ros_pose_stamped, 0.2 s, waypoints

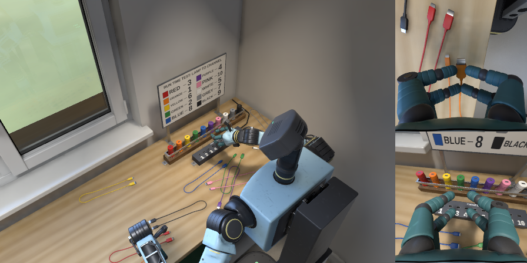R 533 -149 151, 84 14 -53, 16 -99 0, 21, tips 19 -19 131, 19 18 131, -19 18 131, -19 -18 131. L 279 402 47, 1 -14 -99, -100 -8 0, 10, tips 19 13 108, 19 -13 108, -19 -7 109, -19 7 109. Base. Camera -286 624 1294, 56 -44 -70, -64 -77 -2
right_pose: {position: {x: 0.5334, y: -0.1493, z: 0.1511}, orientation: {x: -0.872, y: -0.073, z: -0.482, w: 0.039}}
right_gripper: {position: 0.0206}
right_thumb: {thumb_x: 0.0186, thumb_y: -0.0186, thumb_z: 0.1311}
right_index: {index_x: 0.0186, index_y: 0.0182, index_z: 0.1312}
right_middle: {middle_x: -0.0186, middle_y: 0.0181, middle_z: 0.1312}
right_ring: {ring_x: -0.0186, ring_y: -0.0181, ring_z: 0.1312}
left_pose: {position: {x: 0.2791, y: 0.4018, z: 0.0469}, orientation: {x: 0.732, y: -0.678, z: 0.050, w: 0.048}}
left_gripper: {position: 0.0104}
left_thumb: {thumb_x: 0.0186, thumb_y: 0.0131, thumb_z: 0.1081}
left_index: {index_x: 0.0186, index_y: -0.0134, index_z: 0.1083}
left_middle: {middle_x: -0.0186, middle_y: -0.0065, middle_z: 0.1092}
left_ring: {ring_x: -0.0186, ring_y: 0.0065, ring_z: 0.1092}
base: {forward: 0.0000, left: 0.0000, turn_left: 0.000}

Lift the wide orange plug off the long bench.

right_pose: {position: {x: 0.5336, y: -0.1492, z: 0.1510}, orientation: {x: -0.872, y: -0.073, z: -0.482, w: 0.039}}
right_gripper: {position: 0.0212}
right_thumb: {thumb_x: 0.0186, thumb_y: -0.0183, thumb_z: 0.1312}
right_index: {index_x: 0.0186, index_y: 0.0190, index_z: 0.1315}
right_middle: {middle_x: -0.0186, middle_y: 0.0190, middle_z: 0.1315}
right_ring: {ring_x: -0.0186, ring_y: -0.0190, ring_z: 0.1315}
left_pose: {position: {x: 0.2818, y: 0.3947, z: 0.0858}, orientation: {x: 0.723, y: -0.670, z: 0.122, w: 0.114}}
left_gripper: {position: 0.0000}
left_thumb: {thumb_x: 0.0186, thumb_y: 0.0113, thumb_z: 0.1070}
left_index: {index_x: 0.0186, index_y: -0.0103, index_z: 0.1064}
left_middle: {middle_x: -0.0186, middle_y: -0.0015, middle_z: 0.1059}
left_ring: {ring_x: -0.0186, ring_y: 0.0016, ring_z: 0.1059}
base: {forward: 0.0001, left: 0.0001, turn_left: 0.000}
